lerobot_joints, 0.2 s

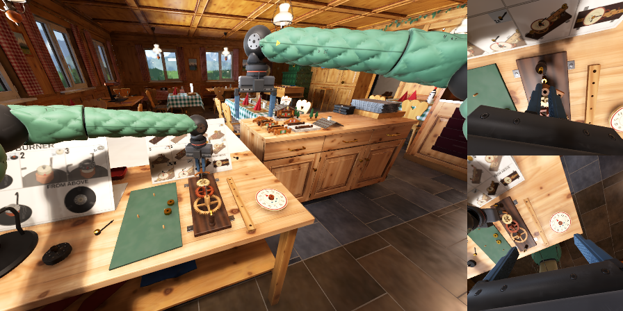R joints 125 39 -101 100 -62 97 -120, 726 -145 367, 0 0 -100, 0 -100 0, 110. L joints 108 31 -109 96 104 -79 51, 812 73 96, 0 0 -100, -19 -98 0, 14. Torso joints 507. Base. Camera 155 -10 496, 89 -9 -46, -10 -99 0
{"right_j1.pos": 125.0, "right_j2.pos": 39.0, "right_j3.pos": -100.9, "right_j4.pos": 99.9, "right_j5.pos": -62.0, "right_j6.pos": 96.7, "right_j7.pos": -120.0, "right_grip.pos": 100, "left_j1.pos": 108.1, "left_j2.pos": 30.6, "left_j3.pos": -108.8, "left_j4.pos": 96.0, "left_j5.pos": 104.2, "left_j6.pos": -79.2, "left_j7.pos": 50.5, "left_grip.pos": 13, "t1.pos": 506.8, "forward.pos": 0.0, "left.pos": 0.0, "turn_left.pos": 0.0}

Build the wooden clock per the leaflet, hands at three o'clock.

{"right_j1.pos": 125.0, "right_j2.pos": 39.0, "right_j3.pos": -100.9, "right_j4.pos": 99.9, "right_j5.pos": -62.0, "right_j6.pos": 96.7, "right_j7.pos": -120.0, "right_grip.pos": 100, "left_j1.pos": 108.1, "left_j2.pos": 30.8, "left_j3.pos": -108.8, "left_j4.pos": 96.0, "left_j5.pos": 104.2, "left_j6.pos": -79.3, "left_j7.pos": 50.4, "left_grip.pos": 0, "t1.pos": 506.9, "forward.pos": 0.2, "left.pos": 0.0, "turn_left.pos": 0.0}
